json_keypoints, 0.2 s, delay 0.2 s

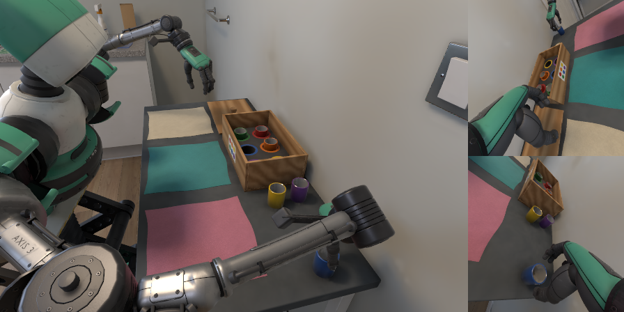R 676 -217 857, 14 -3 -99, 20 98 0, 60, tips 15 9 124, 24 84 125, 6 84 126, -10 41 66, -22 39 59. L 393 381 965, 7 8 -99, -77 63 0, 54, tips 15 -12 124, 24 -81 125, 6 -81 125, -10 -41 66, -21 -40 59. Base. Camera 461 -553 1312, 5 82 -56, 100 -5 2
{"right": {"points": [658.5, -213.1, 976.0, 667.7, -255.8, 857.4, 683.5, -177.6, 857.3], "thumb": [15.0, 9.3, 124.4], "index": [23.9, 84.0, 125.5], "middle": [6.1, 84.1, 125.6], "ring": [-9.8, 40.5, 65.9], "little": [-21.7, 39.4, 59.5]}, "left": {"points": [385.2, 370.9, 1084.5, 364.4, 404.6, 965.3, 421.8, 357.4, 965.1], "thumb": [14.8, -11.7, 124.3], "index": [24.3, -81.0, 125.3], "middle": [6.4, -81.3, 125.0], "ring": [-10.2, -40.7, 66.1], "little": [-21.2, -39.5, 59.1]}, "base": [0.0, 0.0, 0.000]}

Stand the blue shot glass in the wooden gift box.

{"right": {"points": [658.8, -213.2, 955.3, 668.1, -255.9, 836.6, 684.0, -177.4, 836.6], "thumb": [15.0, 9.5, 124.4], "index": [23.8, 84.2, 125.5], "middle": [6.1, 84.3, 125.6], "ring": [-9.8, 40.4, 65.7], "little": [-21.5, 39.5, 59.5]}, "left": {"points": [385.1, 370.9, 1084.6, 364.3, 404.7, 965.3, 421.9, 357.3, 965.2], "thumb": [14.9, -11.2, 124.3], "index": [24.3, -80.7, 125.3], "middle": [6.4, -81.3, 124.9], "ring": [-10.2, -40.7, 66.2], "little": [-21.6, -39.5, 58.4]}}
